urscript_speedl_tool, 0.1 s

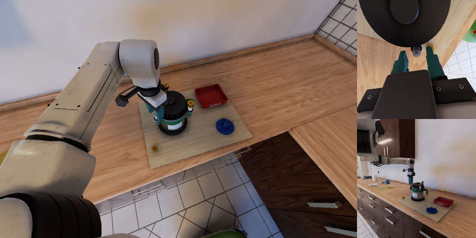R -84 413 279, 0 100 0, 73 0 -69, 38. Base. Head -14 59. Camera 601, 0 86 52, 100 0 0

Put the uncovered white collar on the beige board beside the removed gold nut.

speedl(in_tool([0.003, -0.001, 0.058, 0.00, 0.00, 0.00]), a=5)
rq_move(164)
set_base([0.000, 0.000, 0.00])
set_head([0.00, 0.00])
